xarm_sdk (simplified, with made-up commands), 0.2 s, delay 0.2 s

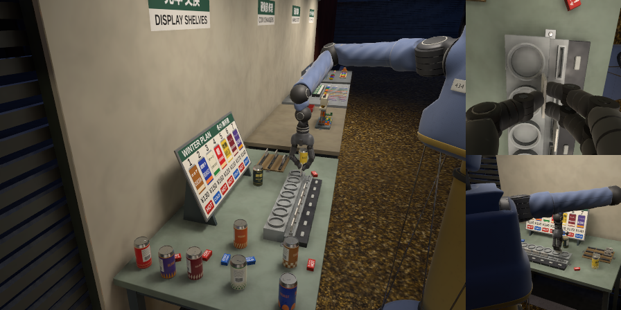R 452 -543 127, -3 2 -100, -76 65 4, 0, tips 0 -10 174, 15 11 176, -15 11 177. Base. Camera 1285 725 797, -32 -87 -38, -94 35 -1
arm.set_servo_cartesian([452.2, -543.0, 127.1, 177.7, -0.2, -130.8])
arm.set_gripper_position(0)
arm.move_thumb(0.0, -9.6, 173.9)
arm.move_index(15.2, 10.6, 176.2)
arm.move_middle(-15.2, 10.9, 176.7)
base.move(0.0, 0.0, 0.0)

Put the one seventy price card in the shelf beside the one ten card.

arm.set_servo_cartesian([449.2, -496.0, 102.1, 177.1, 0.0, -130.8])
arm.set_gripper_position(2)
arm.move_thumb(0.0, 10.8, 163.1)
arm.move_index(15.2, -7.4, 168.2)
arm.move_middle(-15.2, -4.1, 170.7)
